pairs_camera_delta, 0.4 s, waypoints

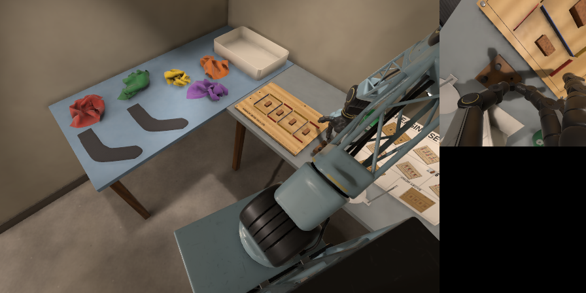R 539 -42 1043, 0 52 85, 9 -85 52, 9, tips 0 -19 175, 30 105 171, 0 14 178, -30 108 170. Base. Head -25 56. Camera 921, 0 -55 -83

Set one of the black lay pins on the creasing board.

position x=+1 y=-11 z=-5 rotation rx=+0.0 ry=-0.1 rz=+0.0 grip=-9 thumb thumb_x=+0 thumb_y=+8 thumb_z=-3 index index_x=+0 index_y=-8 index_z=+4 middle middle_x=+0 middle_y=-14 middle_z=-6 ring ring_x=+0 ring_y=-5 ring_z=+3 | base forward=+0 left=+0 turn_left=+0.0
